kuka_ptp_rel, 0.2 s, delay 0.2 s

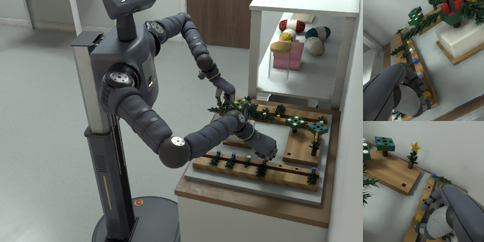R joints 73 45 -92 107 38 -59 91, 576 -125 78, 4 27 -96, 99 -15 0, 15, tips 15 25 125, 15 68 126, 7 43 75, -10 40 66, -22 39 60. L joints 50 77 -81 138 29 -53 72, 388 220 60, -2 -14 -99, -99 16 0, 8, tips 15 -30 124, 15 -63 125, 6 -43 74, -10 -40 66, -21 -39 59. Torso joints 728. Base. Camera 559 -1404 1100, -19 81 -56, 98 19 -5

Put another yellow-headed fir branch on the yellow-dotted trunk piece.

R: PTP_REL {A1 0.00, A2 -0.02, A3 0.00, A4 -0.05, A5 0.02, A6 0.02, A7 -0.03}
L: GRIP(0.0)
L: SET_thumb({thumb_x 0.0, thumb_y -1.9, thumb_z 0.0})
L: SET_index({index_x -0.1, index_y 1.5, index_z 0.1})
